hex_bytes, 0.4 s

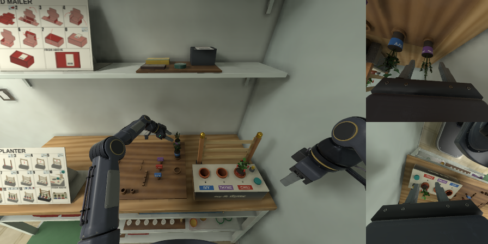R 355 388 217, -7 99 15, -90 0 -44, 41. L -88 596 645, 68 71 19, -28 1 96, 63. Base. Camera 720, 0 59 81, 100 0 0

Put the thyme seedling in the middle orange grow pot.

8027FC8018008008009F67EB802A438008008006E0800800800
